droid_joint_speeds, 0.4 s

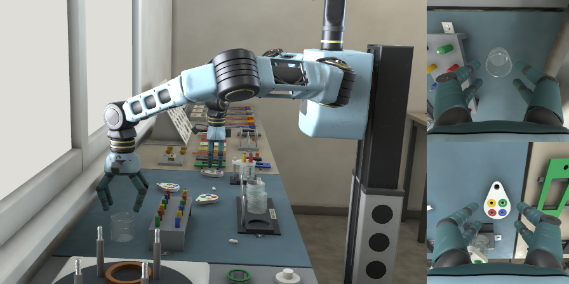R joints 99 67 -124 117 -98 66 -43, 398 -283 856, -1 1 -100, 6 -100 -1, 61, tips 18 -39 131, 19 39 131, -19 38 131, -19 -38 131. L joints 101 42 -125 71 -72 67 28, 563 316 894, 0 0 -100, 100 8 0, 57, tips 19 37 131, 19 -36 131, -19 -36 131, -19 37 131. Torso joints 714. Base. Camera 227 1422 1313, 10 -97 -22, -99 -11 3

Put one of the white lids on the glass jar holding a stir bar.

[0.00, -0.01, 0.00, 0.00, -0.02, 0.00, 0.01, 0.45, 0.000, 0.000, 0.000, 0.000, 0.000, 0.000, 0.000, 0.000, 0.000, 0.000, 0.000, 0.000, 0.00, 0.00, 0.00, -0.01, 0.00, 0.00, 0.00, 0.49, 0.000, 0.000, 0.000, 0.000, 0.000, 0.000, 0.000, 0.000, 0.000, 0.000, 0.000, 0.000, 0.000, 0.000, 0.000, 0.000]
